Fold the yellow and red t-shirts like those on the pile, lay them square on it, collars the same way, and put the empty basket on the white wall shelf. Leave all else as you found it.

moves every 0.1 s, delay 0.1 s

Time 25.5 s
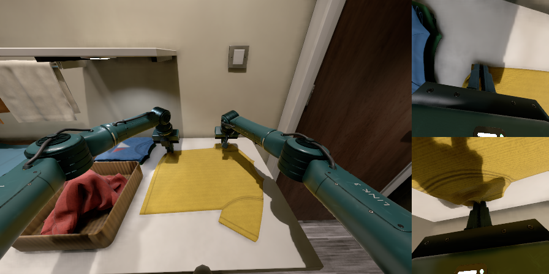C531 R522607411499585552400500499004e551556313 L452608391500597525600499501007e421551309 E499531

hold
hold
hold
hold
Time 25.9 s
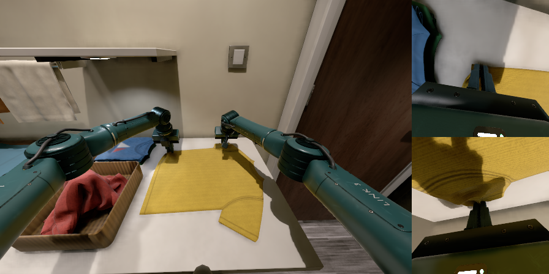C531 R522607411499585552400500499004e551556313 L452608391500597525600499501007e421551309 E499531

hold
hold
hold
hold
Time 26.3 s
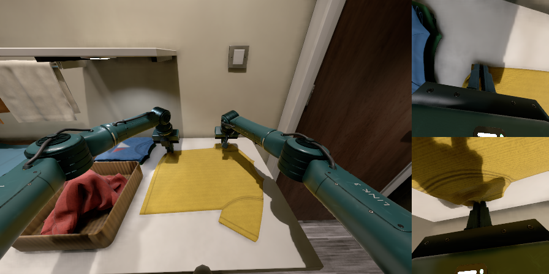C531 R522607411499585552400500499004e551556313 L452608391500597525600499501007e421551309 E499531

hold
hold
hold
hold
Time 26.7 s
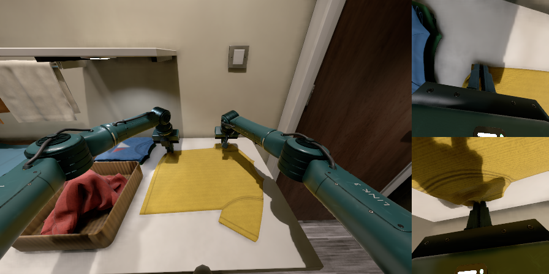C531 R522607411499585552400500499004e551556313 L452608391500597525600499501007e421551309 E499531

R501499499 L499502500
R501492498500500500500 L499498499501500501500
R501484497 L500493499502500501495
R501478495 L500488498503500500500e490489498
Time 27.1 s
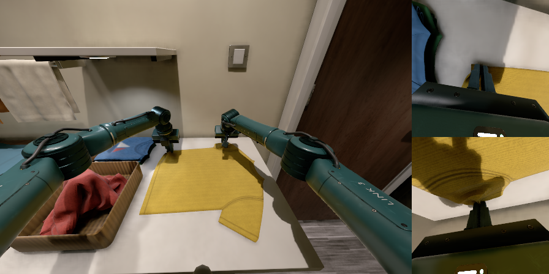C532 R522605409499585552400500499004e553555313 L452607390499597526600500501006e420551309 E499531

R501478493 L500486497e490489497
R501480492501500500500 L499488496502500500500
R501482491 L500490496503500500500
R500485490 L500491496503500500500
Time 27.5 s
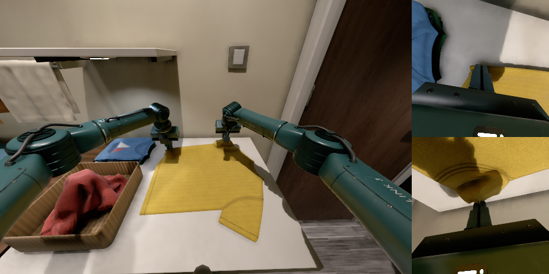C532 R522597407499585553400500499004e560551313 L452602389500596529600500501003e416547308 E499531

R500486488501500500500 L500492495503500500500
R501487487 L500493494504500500500
R501487484501500500500 L500494493504500500500
R500487482 L500495491504500500500
